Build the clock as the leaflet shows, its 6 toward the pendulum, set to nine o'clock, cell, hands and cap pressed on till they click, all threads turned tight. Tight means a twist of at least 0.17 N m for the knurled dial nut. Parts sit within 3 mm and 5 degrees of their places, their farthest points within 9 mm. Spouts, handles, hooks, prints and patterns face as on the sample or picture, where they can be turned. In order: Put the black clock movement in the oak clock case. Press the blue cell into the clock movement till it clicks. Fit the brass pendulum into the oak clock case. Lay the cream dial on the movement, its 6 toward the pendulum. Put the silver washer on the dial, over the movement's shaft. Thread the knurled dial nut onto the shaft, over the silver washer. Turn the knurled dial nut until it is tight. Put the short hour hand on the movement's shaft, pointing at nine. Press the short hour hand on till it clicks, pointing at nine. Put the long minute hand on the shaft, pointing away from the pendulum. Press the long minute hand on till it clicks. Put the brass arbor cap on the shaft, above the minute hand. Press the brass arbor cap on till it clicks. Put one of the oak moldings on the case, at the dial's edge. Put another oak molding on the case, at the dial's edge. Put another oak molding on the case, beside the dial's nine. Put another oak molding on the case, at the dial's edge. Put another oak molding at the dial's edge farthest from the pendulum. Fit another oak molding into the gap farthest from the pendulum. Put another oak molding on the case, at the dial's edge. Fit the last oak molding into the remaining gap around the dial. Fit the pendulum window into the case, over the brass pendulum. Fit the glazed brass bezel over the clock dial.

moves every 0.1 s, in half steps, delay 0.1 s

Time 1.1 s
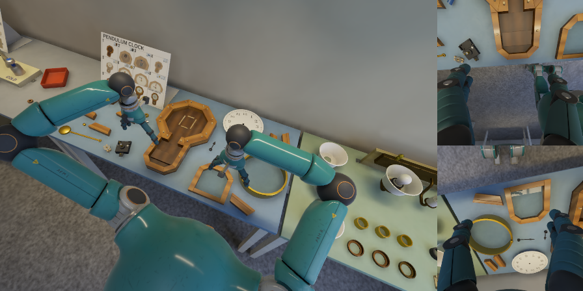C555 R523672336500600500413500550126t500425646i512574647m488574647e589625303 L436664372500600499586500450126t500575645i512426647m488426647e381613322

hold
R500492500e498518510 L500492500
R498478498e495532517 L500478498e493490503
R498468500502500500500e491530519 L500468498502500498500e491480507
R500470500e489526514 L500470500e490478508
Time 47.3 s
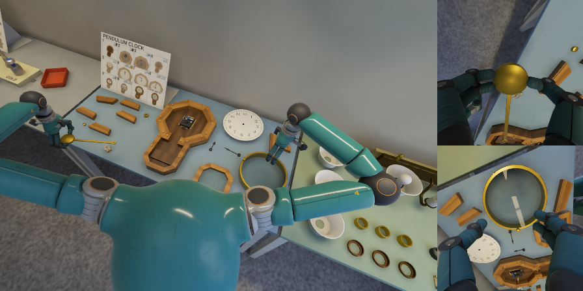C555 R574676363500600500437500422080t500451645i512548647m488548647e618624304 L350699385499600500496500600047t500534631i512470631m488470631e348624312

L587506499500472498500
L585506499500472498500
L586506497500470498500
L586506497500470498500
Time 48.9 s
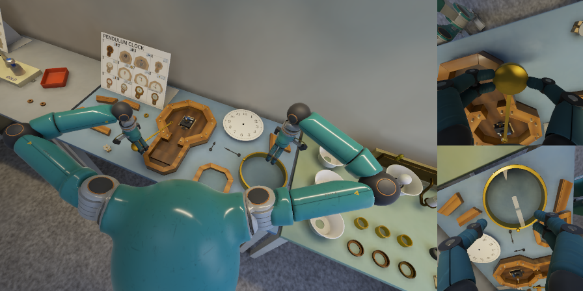C555 R574676364500600500437500422080t500451645i512548647m488548647e618624304 L423704382500600500422500563047t500534631i512470631m488470631e358642348

L584510498500470498500
L582518498500472498500
L563534497500478500500
L541548497500486500500e534528528
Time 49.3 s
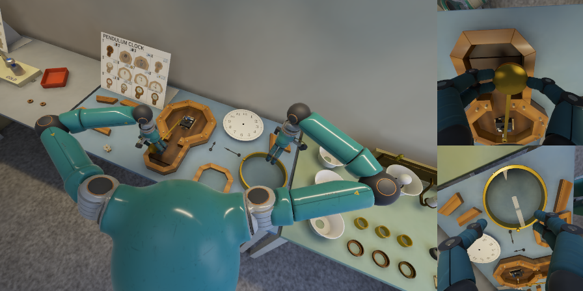C555 R574676364500600500437500422080t500451645i512548647m488548647e618624304 L444708382500600500410500544047t500533631i512470631m488470631e372650365

L520546499e518522513
L506532499
L500518498
hold
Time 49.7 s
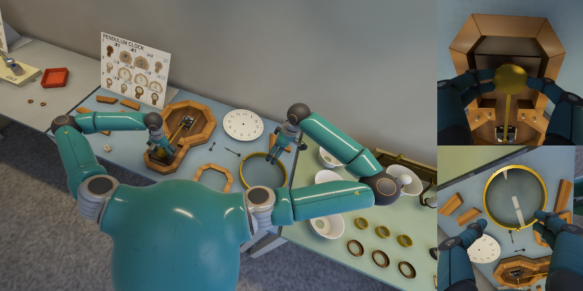C555 R574676363500600500437500422079t500451645i512548647m488548647e618624304 L448716382500600500408500539047t500533631i512470631m488470631e375653367

hold
hold
L500500500500498500500
hold
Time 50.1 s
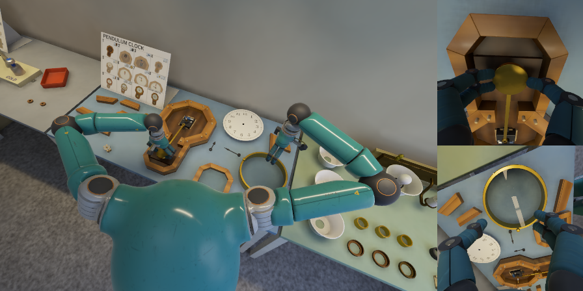C555 R574676364500600500437500422080t500451645i512548647m488548647e618624304 L448716382500600500408500539047t500533631i512470631m488470631e375654367

L503502496500496500500
L505506493500494500500
hold
L500502498
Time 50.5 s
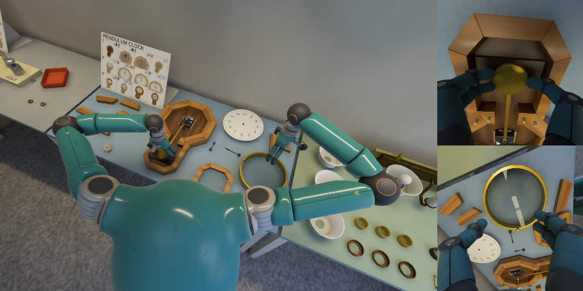C555 R574676363500600500437500422080t500451645i512548647m488548647e618624304 L448717381500600500407500536047t500533631i512470631m488470631e375654367

hold
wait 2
L500502500501500496500
L500506500503502492500
L500508500
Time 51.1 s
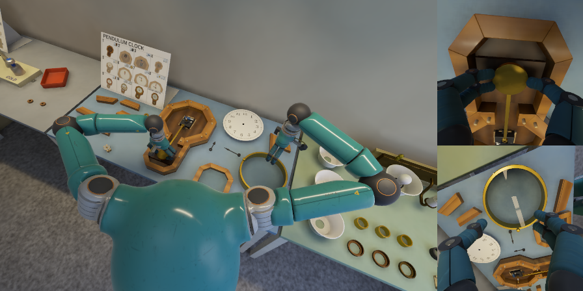C555 R574676364500600500437500422080t500451645i512548647m488548647e618624304 L448718381501600500407501536047t500533631i512470631m488470631e375655367

L500510500
L502510500
L502510500
L500512500
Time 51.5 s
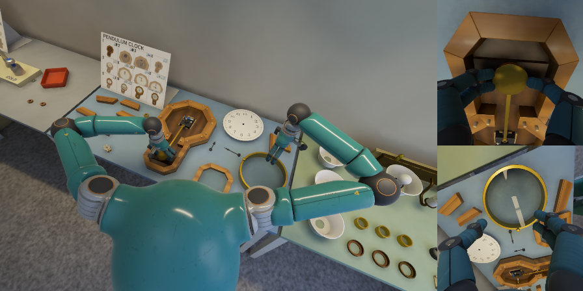C555 R574676364500600500437500422080t500451645i512548647m488548647e618624304 L448720381503600501407503537047t500533631i512470631m488470631e374656366

L500510500
L500506500
hold
hold
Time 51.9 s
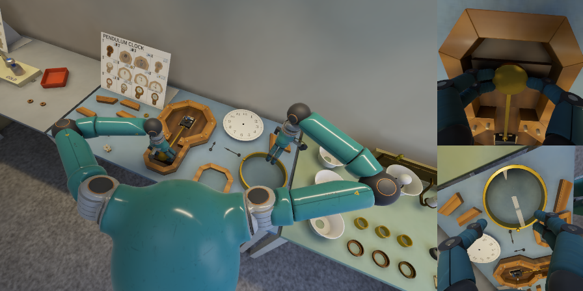C555 R574676363500600500437500422080t500451645i512548647m488548647e618624304 L448721381503600501407503537046t500533630i512470631m488469631e374657366

Lt500491497i500508498m500508498
L500500500t500500501i500501500m500501500
Lt500501501i500499500m500499500
Lt500502504i500497501m500497501
Lt500503505i500496503m500496503
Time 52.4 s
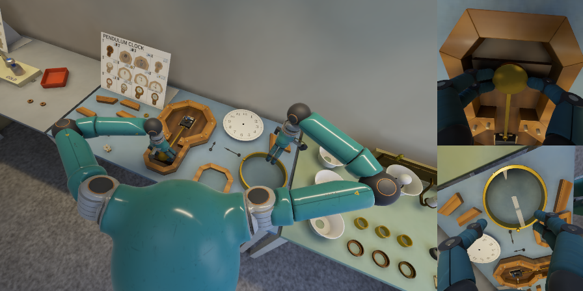C555 R574676363500600500437500422080t500451645i512548647m488548647e618624304 L449721381503600501407503537050t500535631i512467632m488467632e374657366

L498500500t500506508i500496506m500496506
L498500500t500507507i500495507m500494507
L498500500i500497504m500497504
L498490500t500507503i500498503
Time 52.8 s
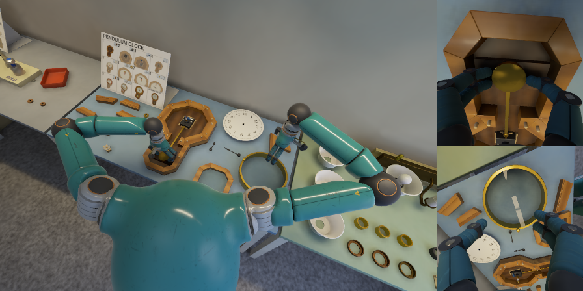C555 R574676363500600500437500422080t500451645i512548647m488548647e618624304 L449720381503600502407502537056t500535637i512463638m488461639e374656366

L498476500t500505500i500498501m500501500
L498458500t500499497i500499500
L500444500t500498498i500501499
L500430500t500499500
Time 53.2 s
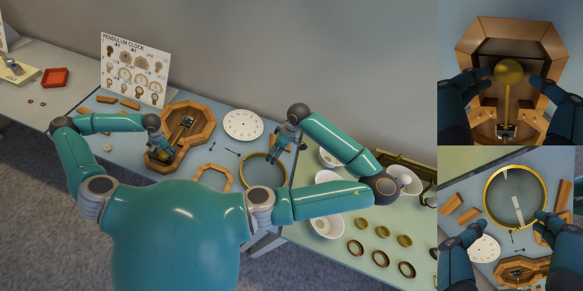C555 R574676364500600500437500422080t500451645i512548647m488548647e618624304 L448713380503600501407503537060t500539637i512461639m488462639e373654366

L500422500t500501501e502454500
L500436500e498458498
L500456500e498474498
L500478502
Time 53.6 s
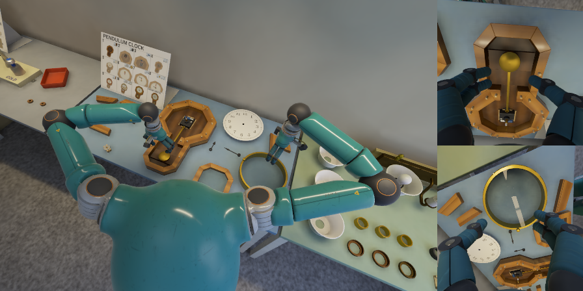C555 R574675363500600500437500422080t500451645i512548647m488548647e618624304 L448698381504600502407503537060t500539637i512462638m488462639e373644366

L500494500
hold
hold
B501500499
B506501491
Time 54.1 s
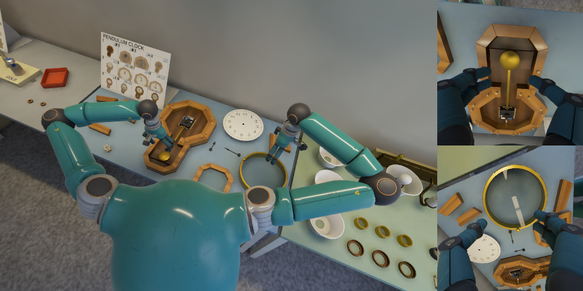C555 R574676363500600500437500422080t500451645i512548647m488548647e618624304 L448697381503600501407503537060t500539637i512462638m488462639e374643366

B515502475
B525503458
B534503445
B539503437
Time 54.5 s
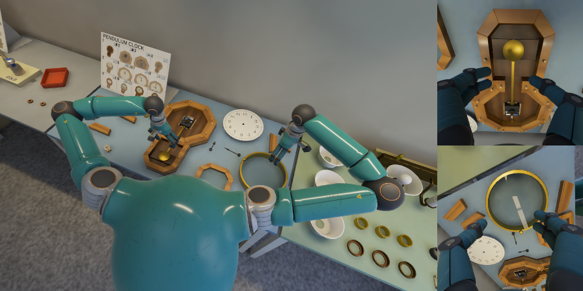C555 R579675362500600500432501427080t500451645i512548647m488548647e619624301 L455697388504600501410503544060t500539637i512462638m488462639e379643379

L502502502 B540504435
B538504437
B533503446
B525502458
